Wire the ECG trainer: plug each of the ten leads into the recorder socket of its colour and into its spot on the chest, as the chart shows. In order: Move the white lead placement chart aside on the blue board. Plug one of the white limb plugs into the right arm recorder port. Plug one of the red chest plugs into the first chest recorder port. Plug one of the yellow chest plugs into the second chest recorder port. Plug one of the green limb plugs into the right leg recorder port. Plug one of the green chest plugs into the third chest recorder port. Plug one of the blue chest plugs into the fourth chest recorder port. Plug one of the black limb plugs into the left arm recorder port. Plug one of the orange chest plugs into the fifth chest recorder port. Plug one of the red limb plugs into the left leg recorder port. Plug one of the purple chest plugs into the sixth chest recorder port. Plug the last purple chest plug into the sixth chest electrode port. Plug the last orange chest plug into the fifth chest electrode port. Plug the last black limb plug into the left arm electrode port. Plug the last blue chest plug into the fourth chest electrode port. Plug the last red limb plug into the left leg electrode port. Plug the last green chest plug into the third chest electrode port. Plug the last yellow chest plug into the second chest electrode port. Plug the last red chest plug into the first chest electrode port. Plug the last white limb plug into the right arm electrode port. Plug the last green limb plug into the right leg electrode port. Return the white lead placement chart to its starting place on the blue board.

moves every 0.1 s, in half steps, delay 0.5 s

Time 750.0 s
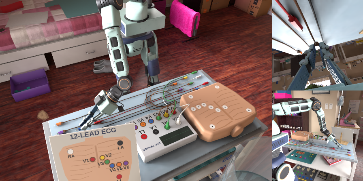C544 R440702402432567468541499409013e471590478

R570462516503506463500
R573466515503506463500
R574468513504504461500
R572470512504504461500
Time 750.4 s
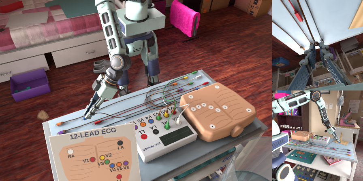C544 R449684404449582473537493407013e465572486

R571470514503506463500
R572474512503506463500
R570476510505506464500e464518514
R565482508507506464500e463526509
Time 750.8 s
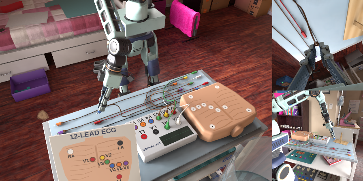C544 R464676407471593477530486406013e459565493

R559488506508506463500e467532504
R558490502508504463500
R555494499510504463500
R549502497513506466500
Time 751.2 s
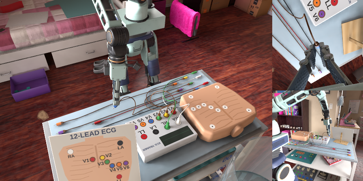C544 R480669410497598480522481404013e453564498

R542512492515506467500
R539520489517504467500
R538528485517504467500
R538538485518504470500
